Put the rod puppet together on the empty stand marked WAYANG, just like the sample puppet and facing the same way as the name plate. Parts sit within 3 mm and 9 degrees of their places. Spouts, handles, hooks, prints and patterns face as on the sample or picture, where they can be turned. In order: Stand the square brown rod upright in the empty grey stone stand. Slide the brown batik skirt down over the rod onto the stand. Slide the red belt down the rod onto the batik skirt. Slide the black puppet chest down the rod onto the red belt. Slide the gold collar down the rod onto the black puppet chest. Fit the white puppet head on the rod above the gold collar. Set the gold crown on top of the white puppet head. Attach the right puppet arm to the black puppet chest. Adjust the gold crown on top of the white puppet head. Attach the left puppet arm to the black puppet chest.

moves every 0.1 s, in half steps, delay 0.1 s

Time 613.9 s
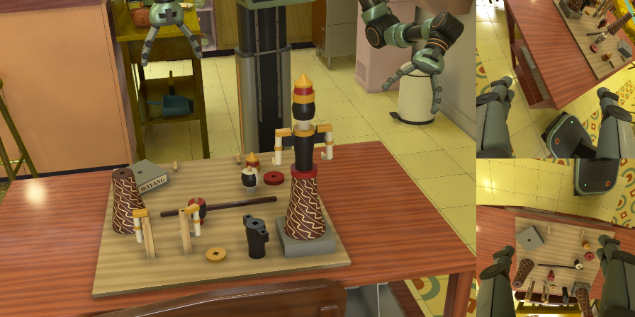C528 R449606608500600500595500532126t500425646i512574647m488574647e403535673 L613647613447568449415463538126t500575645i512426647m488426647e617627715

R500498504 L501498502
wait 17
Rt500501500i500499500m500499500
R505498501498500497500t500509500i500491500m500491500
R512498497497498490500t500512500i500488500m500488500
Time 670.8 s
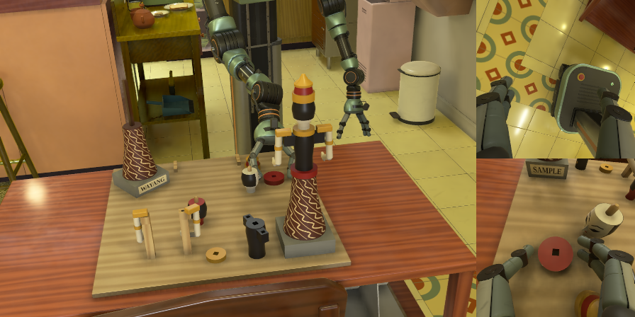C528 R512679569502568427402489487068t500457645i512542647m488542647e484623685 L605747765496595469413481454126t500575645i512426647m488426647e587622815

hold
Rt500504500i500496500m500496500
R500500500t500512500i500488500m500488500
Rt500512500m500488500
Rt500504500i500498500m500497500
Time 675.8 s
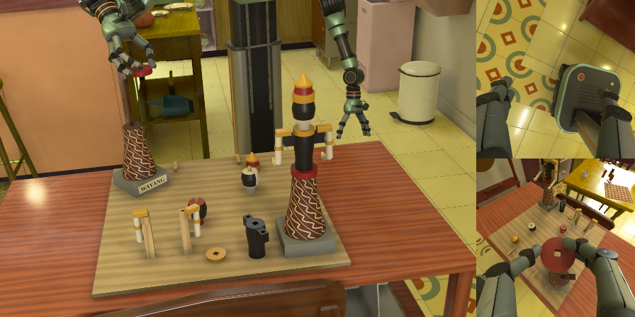C528 R434600575550568446435489425040t500470645i512518644m488536647e407587681 L605747765496595469413481454126t500575645i512426647m488426647e587622815

hold
R501498502
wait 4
R488498503
R472498503501500502500
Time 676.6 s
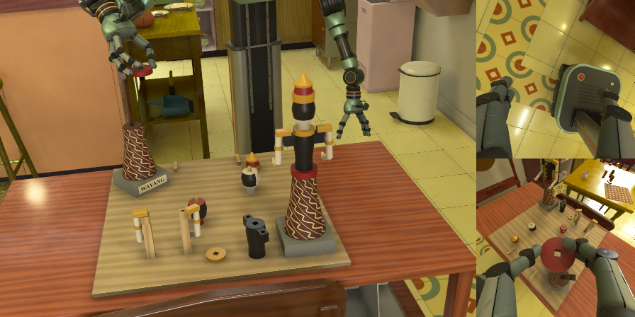C528 R434600575550568446435488425040t500470645i512518644m488536647e407587682 L605747765496595469413481454126t500575645i512426647m488426647e587622815

R455498506
R450498507503500501500
R458506504
R476512503
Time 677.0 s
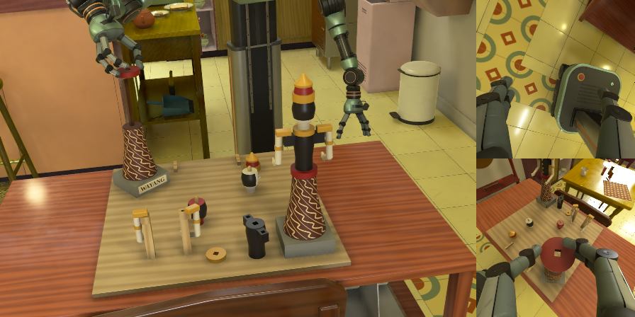C528 R425601576550569447435489425040t500470645i512518644m488536647e405585682 L605747765496595469413481454126t500575645i512426647m488426647e587622815

R489516502
R497514502
R501512502
R502510503
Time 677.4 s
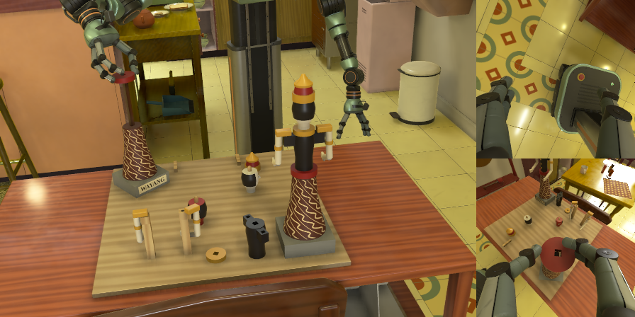C528 R422604576550569447435489425040t500470645i512518644m488536647e405585682 L605747765496595469413481454126t500575645i512426647m488426647e587622815

R502506503
hold
hold
R502514503
R502534503
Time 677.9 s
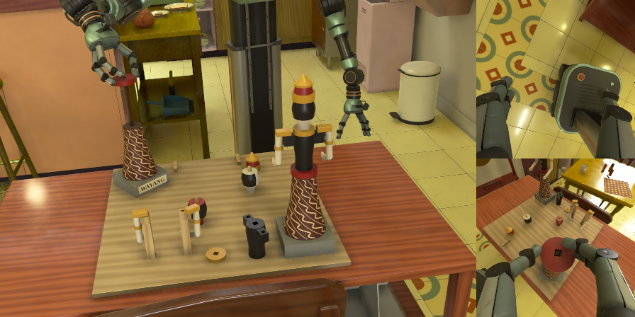C528 R422606576550569447435489425040t500470645i512518644m488536647e405585683 L605747765496595469413481454126t500575645i512426647m488426647e587622815

R502562503
R501580502
R501594502
R501588502
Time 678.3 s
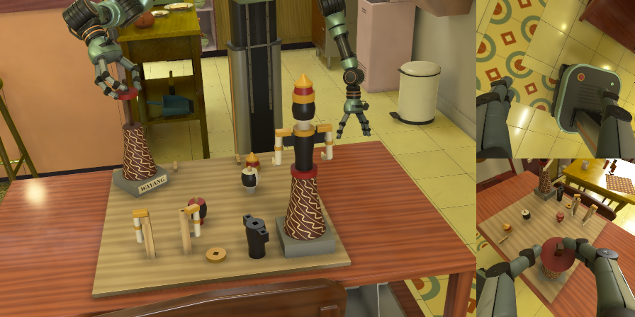C528 R423615576550569447435489425040t500470645i512518644m488536647e406589684 L605747765496595469413481454126t500575645i512426647m488426647e587622815

R502572503
R502550503
R502530503
R502518503
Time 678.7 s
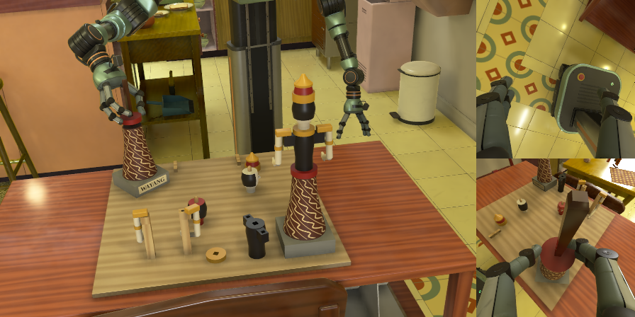C528 R423633576550569447435489425040t500470645i512518644m488536647e409595685 L605747765496595469413481454126t500575645i512426647m488426647e587622815

R501508502
hold
R501502502
hold
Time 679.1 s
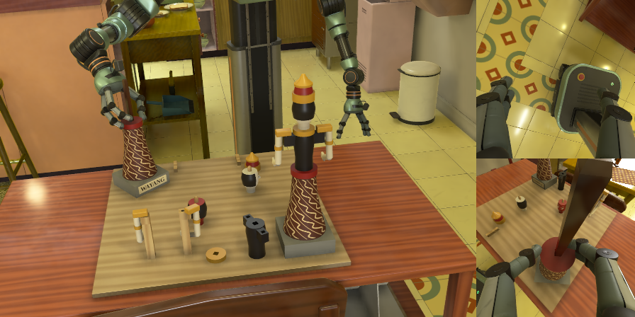C528 R423635576550568447435489425040t500470645i512518644m488536647e409596685 L605747765496595469413481454126t500575645i512426647m488426647e587622815

R500498500500500500500
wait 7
Rt500512497i500501500m500481496
Rt500506499m500491499
Rt500499500i500501500m500500501
Rt500498500i500501500m500502500
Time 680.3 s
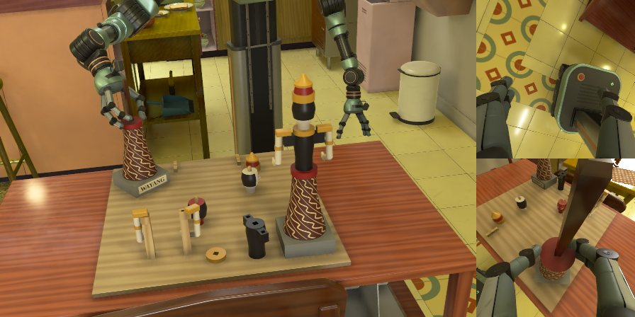C528 R423635576550569447435489425041t500469645i512518644m488536647e409596685 L605747765496595469413481454126t500575645i512426647m488426647e587622815

Rt500497500i500503500m500503500
Rt500497500i500504500m500503499
Rt500492500i500515502m500508500
Rt500490500i500519502
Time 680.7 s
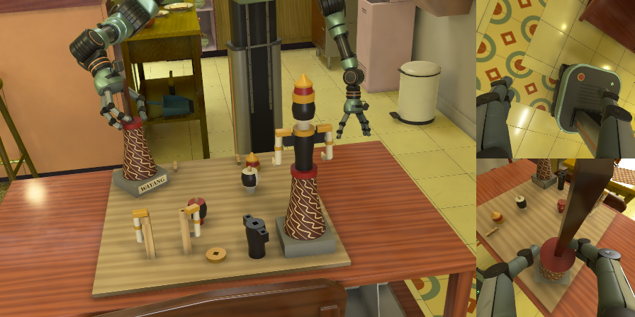C528 R423635576550569447435489425047t500466645i512522644m488540647e409596685 L605747765496595469413481454126t500575645i512426647m488426647e587622815

Rt500492500i500517502m500504500
Ri500511501m500498500
hold
hold
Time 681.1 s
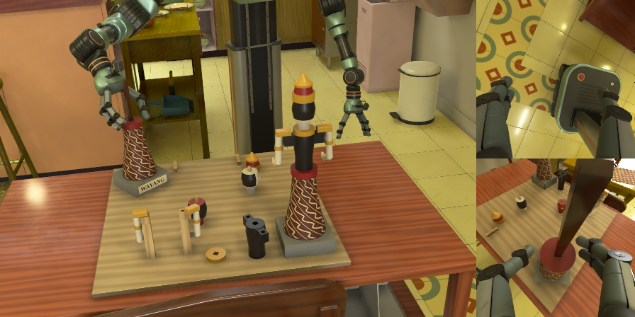C528 R423635576550569447435489425068t500457645i512540647m488543647e409596685 L605747765496595469413481454126t500575645i512426647m488426647e587622815

R493488511
R486476520500502500500i500501500
R480460524
R486448516503504501500
R508434486507504503500
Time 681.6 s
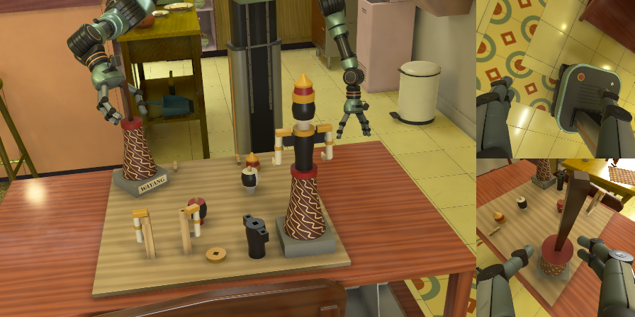C528 R420631578549569447435489425068t500457645i512541647m488542647e405593688 L605747765496595469413481454126t500575645i512426647m488426647e587622815

R535428453509506504500
R562438432510506505500
R577450427510508505500
R591474438508510502500
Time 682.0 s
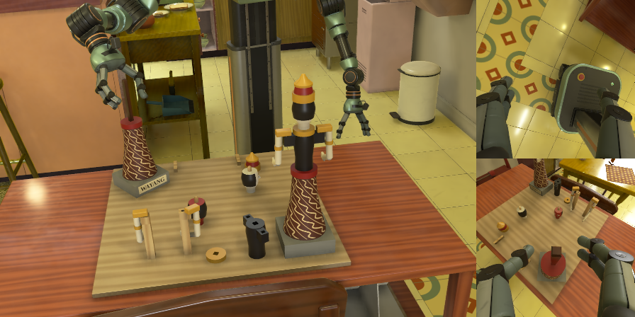C528 R425618571546573449432491427068t500457645i512542647m488542647e412591678 L605747765496595469413482454126t500575645i512426647m488426647e587622815

R596494451506512499500
R595520471502516496500
R583538490500518496500
R556540503497514495500
